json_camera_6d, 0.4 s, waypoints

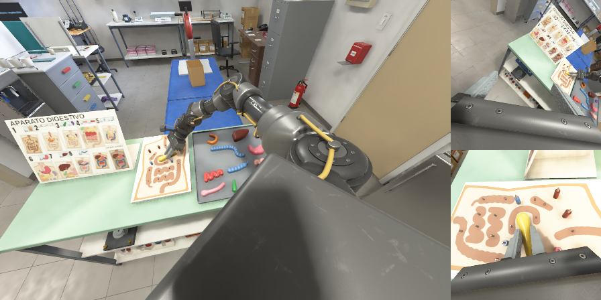R -305 24 792, -58 74 34, -49 -65 57, 18. L -526 333 73, -36 -10 93, 71 -67 20, 110. Base. Head -50 49. Camera 1489, 0 -66 -75
{"right": {"position": [-0.305, 0.024, 0.792], "rotation": [-0.646, -0.167, -0.745, -0.494, -0.653, 0.575], "gripper": 0.018}, "left": {"position": [-0.526, 0.333, 0.073], "rotation": [-0.605, -0.733, -0.311, 0.710, -0.674, 0.204], "gripper": 0.110}, "base": [0.000, 0.000, 0.000], "head": [-0.875, 0.849]}

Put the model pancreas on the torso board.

{"right": {"position": [-0.305, 0.024, 0.792], "rotation": [-0.652, -0.163, -0.740, -0.491, -0.653, 0.577], "gripper": 0.033}, "left": {"position": [-0.526, 0.333, 0.073], "rotation": [-0.605, -0.733, -0.311, 0.710, -0.673, 0.205], "gripper": 0.110}, "base": [0.000, 0.000, 0.000], "head": [-0.875, 0.849]}
